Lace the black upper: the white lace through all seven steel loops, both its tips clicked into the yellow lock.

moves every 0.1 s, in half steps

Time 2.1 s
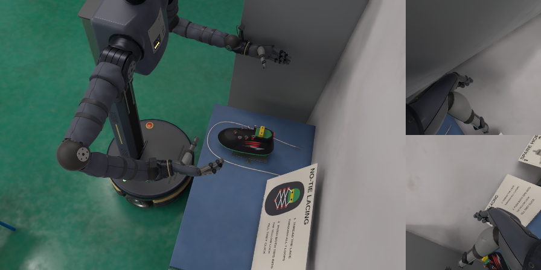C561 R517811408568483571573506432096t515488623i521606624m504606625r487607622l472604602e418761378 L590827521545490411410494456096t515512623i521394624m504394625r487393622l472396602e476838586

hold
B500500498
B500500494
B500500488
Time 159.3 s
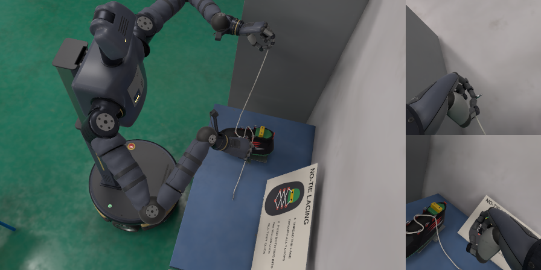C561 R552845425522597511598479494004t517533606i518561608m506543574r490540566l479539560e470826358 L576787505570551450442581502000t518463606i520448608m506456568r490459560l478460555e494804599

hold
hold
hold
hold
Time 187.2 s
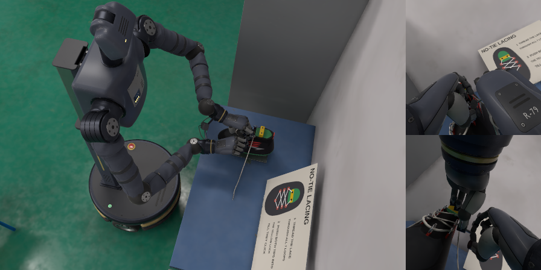C561 R561876444587549495549413493000t518538606i520551608m506545563r490543556l478542551e453866389 L561874452548579462419557517005t517467606i518439607m507457574r490459565l478460559e504853555

R496498476 L496504469
R494500475 L495502471500502500500
R494500475 L495502471
R497500479 L498504473
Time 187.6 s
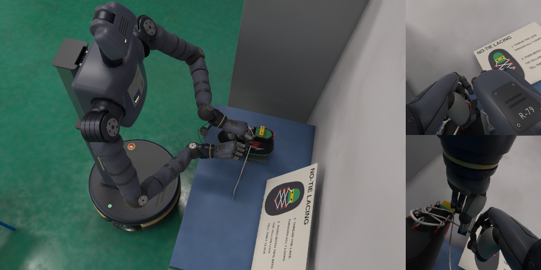C561 R560876438587549495549413493000t518538606i519551608m506545563r490543556l478542551e451865385 L560875445547579462419556518005t517467606i518439607m507457574r490459565l478460559e505855549

R498500485 L501506479
R498500492499500497500 L501508487
L503508492
R500500500 L504506498
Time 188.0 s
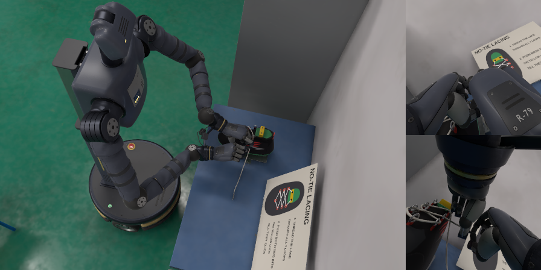C561 R560876437588548495548412493000t518538606i519551608m506545563r490543556l478542551e450865383 L561876443547580462419556518005t517467606i518439607m507457574r490459565l478460559e505856546

L502502501
hold
hold
hold
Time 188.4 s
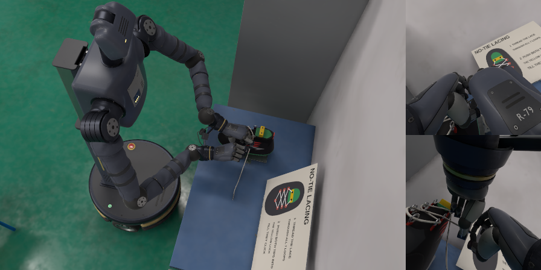C561 R560876437588548495548412493000t518538606i519551608m506545563r490543556l478542551e450865383 L561876443547579462419556518005t517467606i518439607m507457574r490459565l478460559e504856546

hold
hold
hold
hold
L500502500
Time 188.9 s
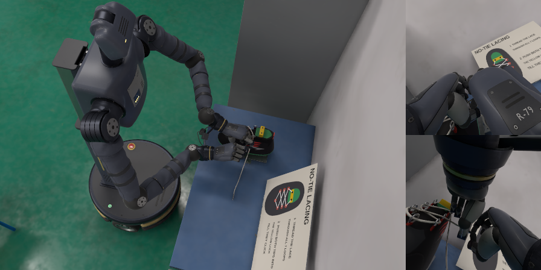C561 R560876437588548495548412493000t518538606i519551608m506545563r490543556l478542551e450865383 L561876443547579462419556518005t517467606i518439607m507457574r490459565l478460559e504856546

L500504500t500496500i500504500
L500504500t500495500
Li500504500e506494502
Li500505500
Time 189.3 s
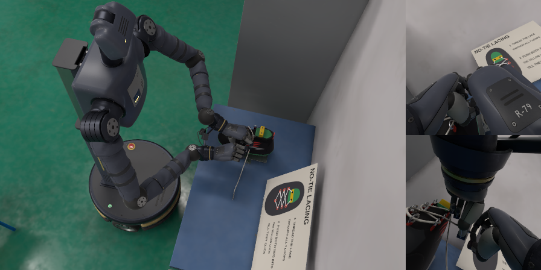C561 R560876437588548495548412493000t518538606i519551608m506545563r490543556l478542551e450865383 L561877443547579462419556518000t517463606i518442608m507457574r490459565l478460559e505855546

hold
L500500500t500499500i500505500
Lt500498500i500504500
Lt500502500i500501500
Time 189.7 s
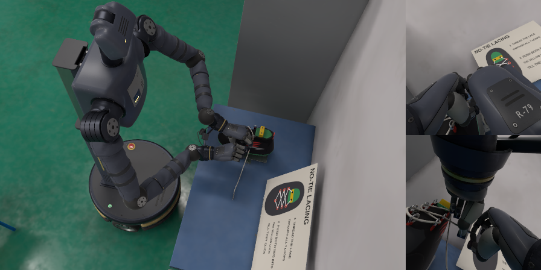C561 R560876437588548495548412493000t518538606i519551608m506545563r490543556l478542551e450865384 L561877443547579462419556518000t517462607i519447609m507457574r490459565l478460559e505855546

Lt500500498i500502498m500500499l501500500
Lt501497497i501504497m500500497r500500497l501500498
Li501504497
Lt501495498i501505497m500500497r500500497l501500497
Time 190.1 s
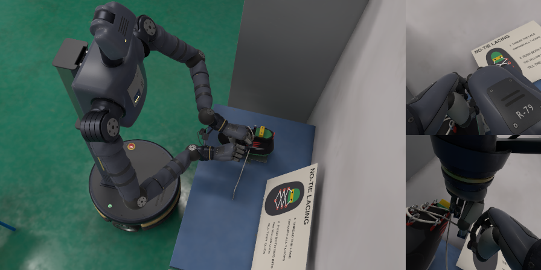C561 R560876437588548495548412493000t518538606i519551608m506545563r490543556l478542551e450865383 L561877443547579462419556518000t518463605i519447608m507457572r490459563l479460557e505855546

Lm500500497r500500497
Lm500500497l501500498
Lm500500497r500500497l500500498
Rt501507497i501494496 Lm500500497l500500498
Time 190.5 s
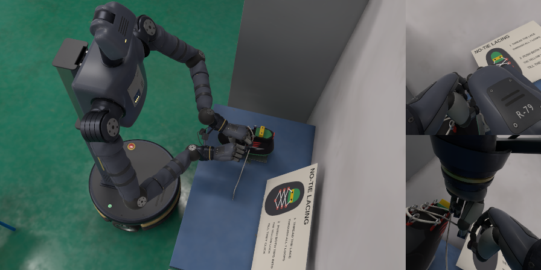C561 R560876437588548495548412493000t518538606i519551608m506545563r490543556l478542551e450865383 L561877443547579462419556518000t518463605i519447608m507457568r490459560l479460554e505855546

Rt500502499i500498499 Lm500500497r500499497l500500498
Rt500499500i500501500
Rt500498500i500502500 Lm500500497r500499498l500499498
Rt500496500i499504500
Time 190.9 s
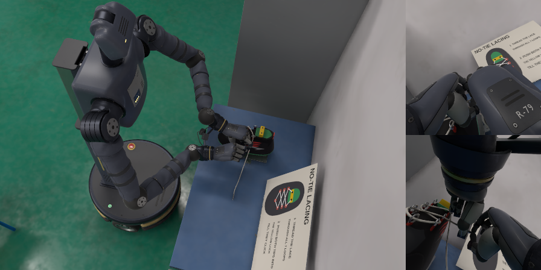C561 R560876437588548495548412493000t518537606i519552608m506545563r490543556l478542551e450865383 L561877443547579462419556518000t518462605i519447608m507457565r490459558l479460553e505855546

Rt500495500i499505500 Lm500499498r499499498
Rt500495500i499508500m500498503r500498503l500498504
Rt500499500m500499504r500497504l500499503 Lm500499499l500499499
Rm500499509r500498506l501498506
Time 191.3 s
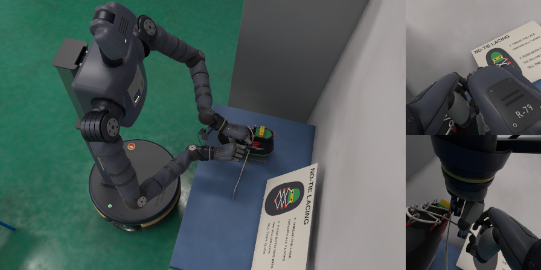C561 R560876437588548495548412493005t517532606i518560608m506544565r490541559l478540553e450865383 L561877443547579462419556518000t518462605i519447608m507456563r490458556l478459551e505855546

Rm500499507
R498500499m500500506l500500503
R497500493r500500502l500500502
R497498486r500500502l500500502
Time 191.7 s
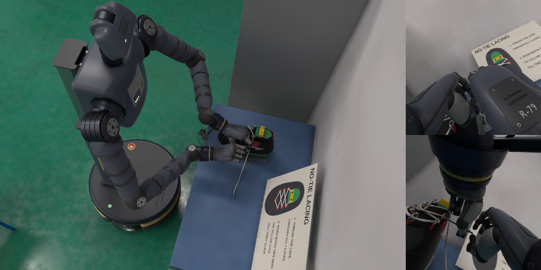C561 R560876436588548495548412493004t517533606i518561608m506543573r490540563l478540558e450865383 L561877443547579462419556518000t518462605i519447608m507455562r490458556l478458551e505855546

R493492470503502499500m500500501r500500502 L499496497499500502500
R488486455507502500500i500500499m500500501r500500502 L499490494496502502500
R480476438511504498500e473480452 L499478487492502502500
R475468427515504498500e468474446 L498468485486502503500
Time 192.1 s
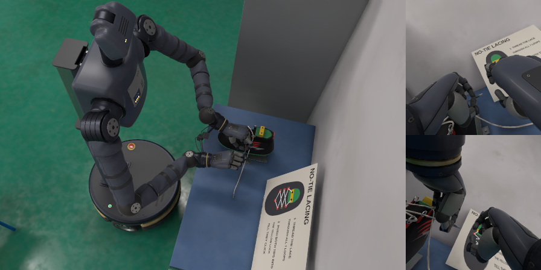C561 R556872425588547496546413486004t517533606i518561608m506543574r490540566l478540559e445862376 L561874441545578458419556516000t518462605i519447608m507455562r490458556l478458551e506855546

R477466431517504496500e466476452 L497460486482502503500
R481470445514504497500e473480464 L499454494480500502500
R486480465508504498500e483488478 L503446507477500499500
R494492484506502499500e492494490 L504440517475498498500
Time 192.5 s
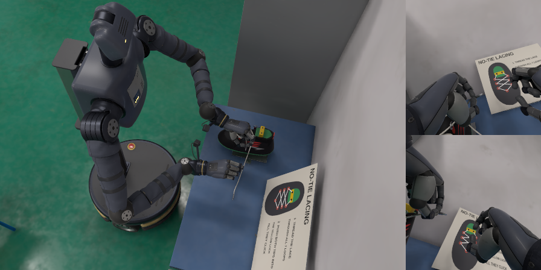C561 R552867415589546498545413477004t517533606i518561608m506543574r490540566l478540559e439858368 L561863440545571445418557507000t518462605i519447608m507455562r490458556l478458551e506855547

L505438522473496497500
L506438525473496497500
L507438523473498497500
L507438526474498496500e495496523
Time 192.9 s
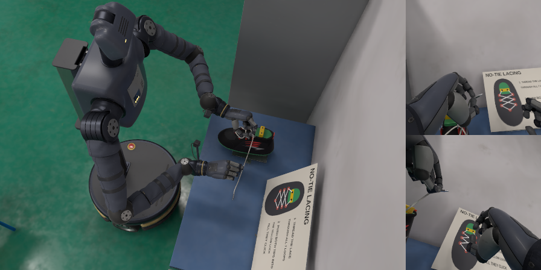C561 R552866414589546498544413477004t517533606i518561608m506543574r490540566l478540559e439857367 L562849445547558433419558494000t518462605i519447608m507455562r490458556l478458551e504855552

R502502504497500501500 L510440533480496494500e498490525
R505504508 L513442539487496494500e501484529
R509510513497498501500 L517448551495498492500e504476543
R514514516496498502500 L522454562505498489500e506466554
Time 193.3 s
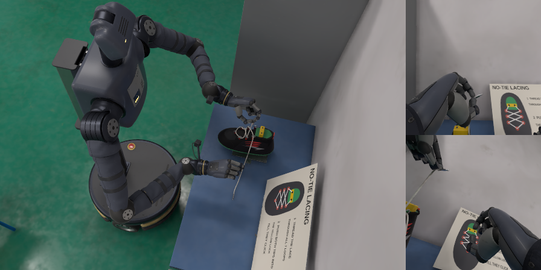C561 R553868416589546498545413478004t517533606i518561608m506543574r490540566l478540559e440858369 L565837453551551430422561487000t518462605i519447608m507455562r490458556l478458551e504851559

R516514520494496501500 L525456568510496488500e506458558
R516514520494496501500 L526456571512496489500
R516516520494496501500 L524456570514496490500
R516516520494496501500 L524456570515496488500
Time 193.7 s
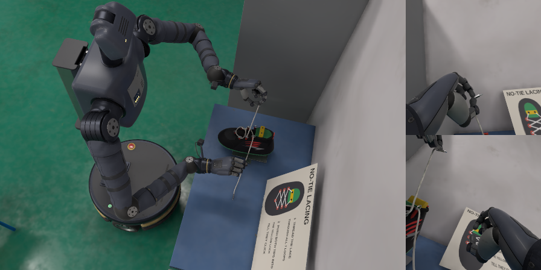C561 R558871421588547498546413484004t517533606i518561608m506543574r490540566l478540559e444860372 L572827470558552437429569492000t518462605i519447608m507455562r490458556l478458551e505842572

R514516519494496501500 L524456570513498487500e491446558
R514516519495496504500 L524456570512498489500e490442557
R516514520495496504500 L526456571512496489500e486444552
R516514520494498501500 L524456570512496489500
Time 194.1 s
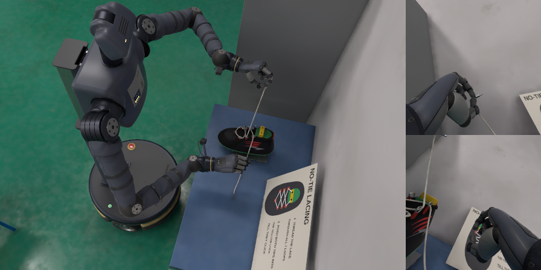C561 R561875425587549499548413488004t517533606i518561608m506543574r490540566l478540559e447861375 L578817486564552443435576497000t518462605i519447608m507455562r490458556l478458551e502830584

R514516519494498501500 L524458567514496490500
R513514517494496501500 L522462562512498489500
R509510513 L516472546508498491500
R506506506 L511484528505498496500
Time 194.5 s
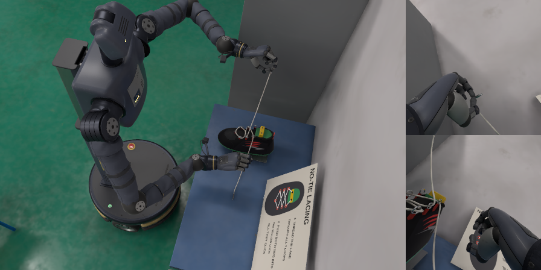C561 R564878428587549499549413492004t517533606i518561608m506543574r490540566l478540559e450862378 L582810497569551449441581502000t518462605i519447608m507455562r490458556l478458551e498821592

R503502502 L506490513
R502500501 L501496503501500498500
hold
L500500500
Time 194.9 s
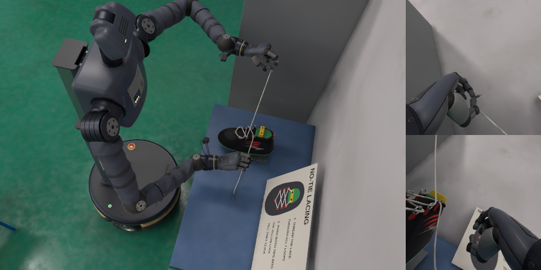C561 R564878428587549499549413492004t517533606i518561608m506543574r490540566l478540559e450862378 L583809498569551449442581502000t518462605i519447608m507455562r490458556l478458551e497820593

hold
Lt500496499i501506497r500499500
hold
hold
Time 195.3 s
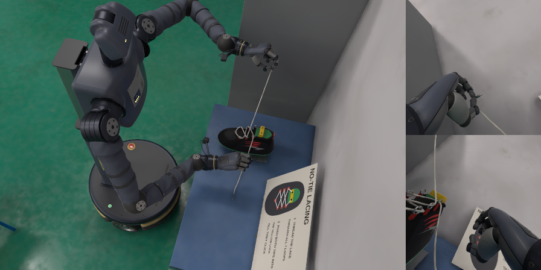C561 R564878428587549499549413492004t517533606i518561608m506543574r490540566l478540559e450862378 L583809498569551449442581502000t518463606i519448608m507455562r490457556l478458551e497820593

hold
hold
L498514499502500501500
L498532499502500504500
L498558496503500507500
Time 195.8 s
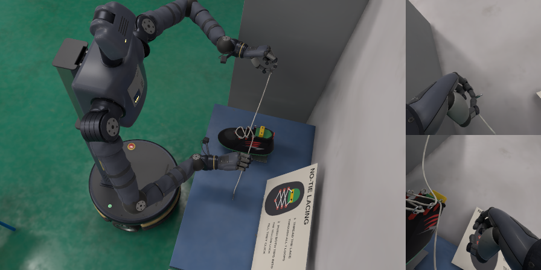C561 R564878428587549499549413492004t517533606i518561608m506543574r490540566l478540559e450862378 L583814498568553450440580503000t518463606i519448608m507455562r490457556l478458551e497821593

L496580495505502508500e489522498
L495592492507504512500e492520497
R498500499 L496592488508504514500e497518493
L496584481509504520500
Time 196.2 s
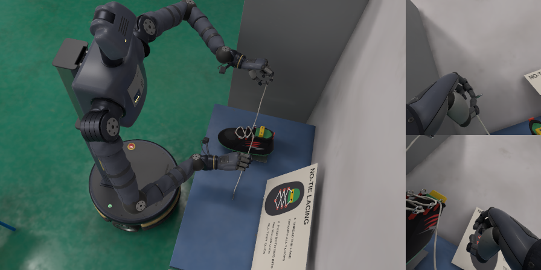C561 R564878428587549499549413492004t517533606i518561608m506543574r490540566l478540559e450862378 L582834496562562451433574509000t518463606i519448608m507455562r490457556l478458551e495826592

L494578475511506528500
L493574470510508533500
L496572469510510533500
L496570469511510531500
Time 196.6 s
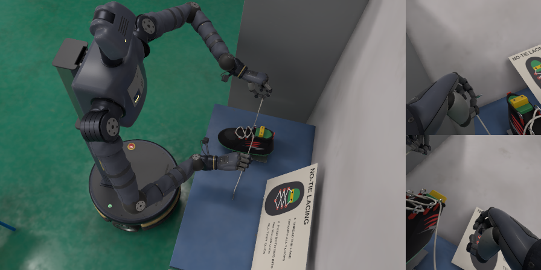C561 R564878428587549499549413492004t517533606i518561608m506543574r490540566l478540559e450862378 L580849491545576453420558517000t518463606i519448608m507455562r490457556l478458551e500826588

L494568468511508531500
L494568468506506528500
R500500500 L496568469505506522500e527504472
L494562468504504517500
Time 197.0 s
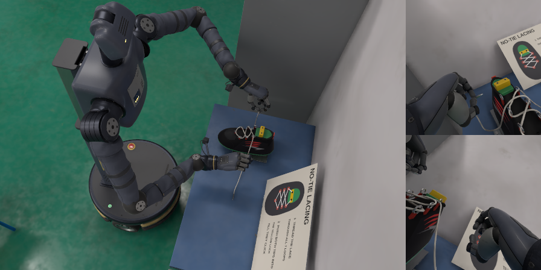C561 R564878428587549499549413492004t517533606i518561608m506543574r490540566l478540559e450862378 L578866483525587456411538526000t518463606i519448608m507455562r490457556l478458551e506826582

L493550467500504512500
L490536470
L490520475501500503500
L490508479
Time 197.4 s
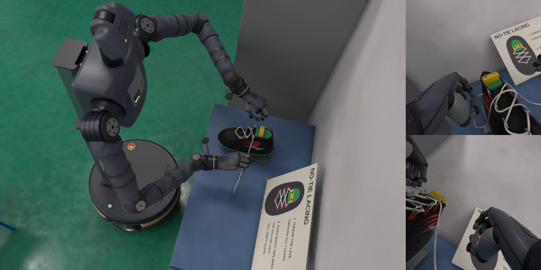C561 R564878428587549499549413492004t517533606i518561608m506543574r490540566l478540559e450862378 L576873477520587456410534527000t518463606i519448608m507455562r490457556l478458551e508831577

L494502487
L497500493
L498498496
L499498497
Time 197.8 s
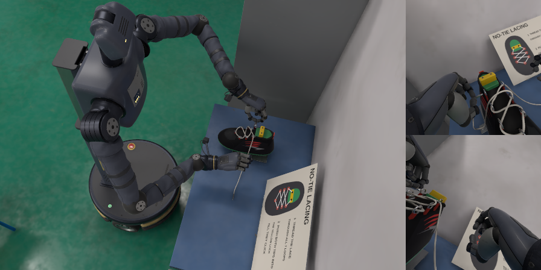C561 R564878428587549499549413492004t517533606i518561608m506543574r490540566l478540559e450862378 L575874475520588456410534527000t518463606i519448608m507455562r490457556l478458551e509832576

hold
hold
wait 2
R503488518496502502500 L498500499
R506472539494506506500
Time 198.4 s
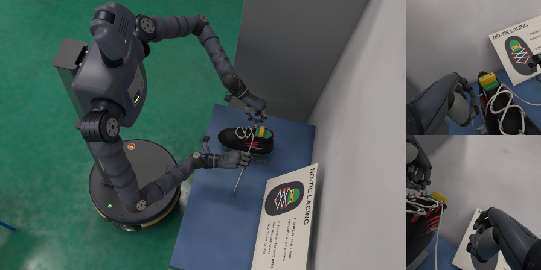C561 R564876431586550497550414493004t517533606i518561608m506543574r490540566l478540559e451862379 L575874475520588456410534527000t518463606i519448608m507455562r490457556l478458551e509832575

R510454563492512509500e535510546 L498498496498502499500
R513444580488516511500e550512567 L499498494
R516444586487516513500e556510580 L499498494
R516452583488514511500e552506585 L497498493499502502500
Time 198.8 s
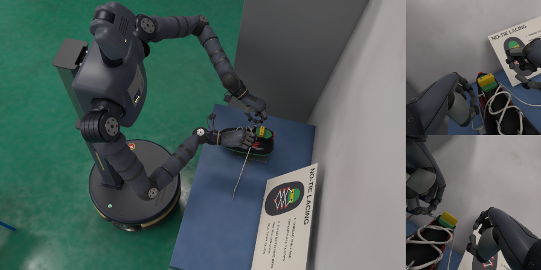C561 R568865447581557483557418493004t517533606i518561608m506543574r490540566l478540559e460865392 L575873474520587455410534527000t518463606i519448608m507455562r490457556l478458551e509832575

R514472571491510506500e541502573 L496498488
R511496557e527500558 L495498485
R510506540 L497498486
R507508526500500500500 L498498489
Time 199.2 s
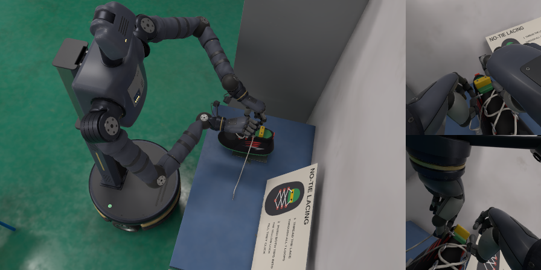C561 R570864458579558479558419494004t517533606i518561608m506543574r490540566l478540559e467865405 L574873471519587455410534528000t518463606i519448608m507455562r490457556l478458551e510833574

R504506512
hold
R499500502
hold
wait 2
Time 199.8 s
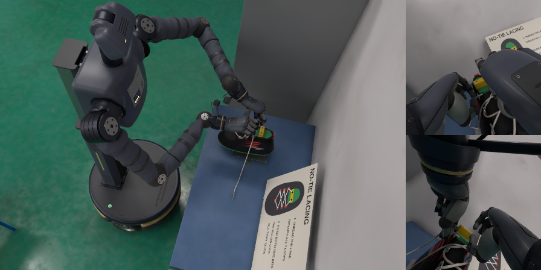C561 R571865459579558479558419494004t517533606i518561608m506543574r490540566l478540559e468865407 L574873471519587455410534528000t518463606i519448608m507455562r490457556l478458551e510833573

R498508506 L498498499
R496516514
R494522520 L499498497
R496524521 L499500497
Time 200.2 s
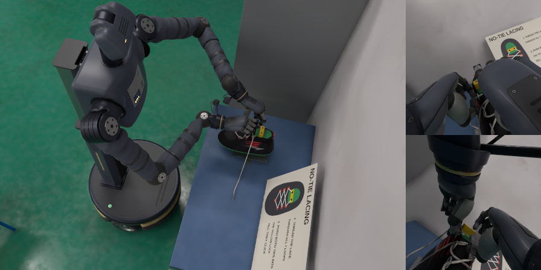C561 R570868462579558479558419494004t517533606i518561608m506543574r490540566l478540559e467865409 L573873470519587455410534528000t518463606i519448608m507455562r490457556l478458551e510833573

R504518517 L499500497
R510512511
R512508503
R510506499
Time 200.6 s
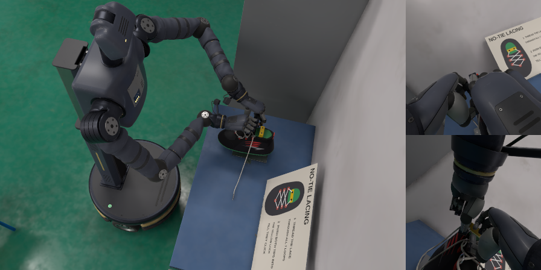C561 R572871464579558479558419494004t517533606i518561608m506543574r490540566l478540559e468865412 L573873470519587455410534528000t518463606i519448608m507455562r490457556l478458551e510833573

R506504499
hold
Rt500503500i500496500
Rt500504500
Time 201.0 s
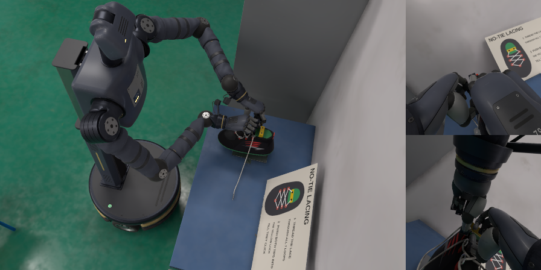C561 R572871464579558479558419494003t517534606i518561608m506543574r490540566l478540559e468865412 L573873470519587455410534528000t518463606i519448608m507455562r490457556l478458551e510833573

Ri500495500
Ri500495500
Ri500495500
Rt500501500i500495500
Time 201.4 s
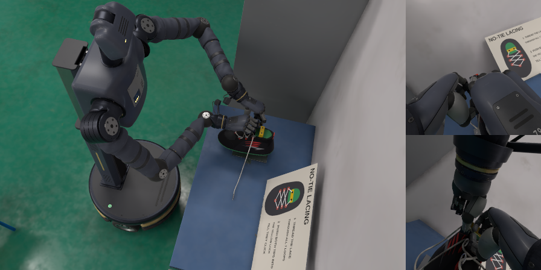C561 R572871464579558479558419494000t517537606i519555608m506543574r490540566l478540559e468865412 L573873470519587455410534528000t518463606i519448608m507455562r490457556l478458551e510833573

Rt500502500i501495499
Rt500503501i500500499
Rt500501500i500498499
R500500500t501503498i501496498m500500499r500500499l501500499
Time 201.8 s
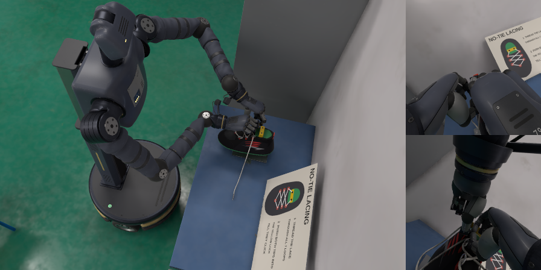C561 R572871464579558479558419494000t517538607i519553608m506543574r490540566l478540559e468865413 L573873470519587455410534528000t518463606i519448608m507455562r490457556l478458551e510833573

Ri501495498m500500497r500500497l501500498
hold
Rm500500497r500500497l500500498
Rt500504498m500500497r500500497l500500498
